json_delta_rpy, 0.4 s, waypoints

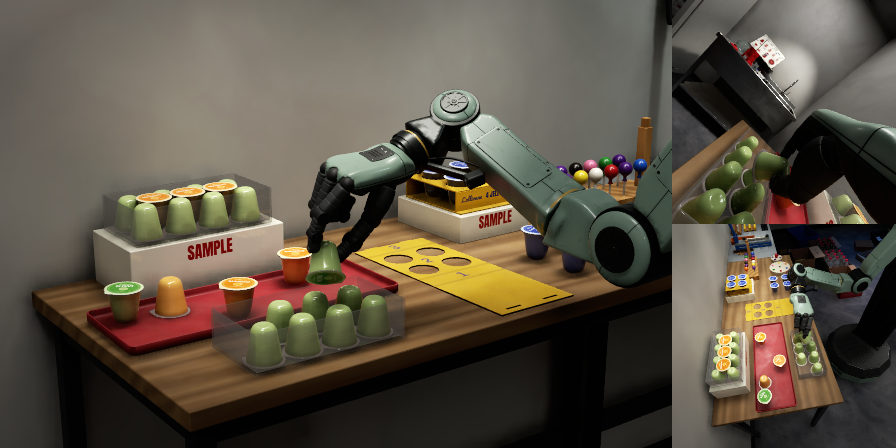R 691 -44 129, 37 30 -88, 36 83 43, 16, tips 20 33 149, 20 81 150, 8 54 76, -14 52 67. Camera 9 1258 588, 44 -85 -28, -89 -46 -1

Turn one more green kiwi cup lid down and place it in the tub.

{"arm": {"position": {"x": 31.0, "y": 48.4, "z": 4.4}, "rotation": {"roll": -17.3, "pitch": -13.9, "yaw": 16.1}, "grip": 0.01, "thumb": {"thumb_x": 0.9, "thumb_y": 9.6, "thumb_z": -2.0}, "index": {"index_x": 1.1, "index_y": -9.1, "index_z": -1.9}, "middle": {"middle_x": 0.0, "middle_y": -0.8, "middle_z": 0.6}, "ring": {"ring_x": 0.0, "ring_y": 0.1, "ring_z": 0.0}}}
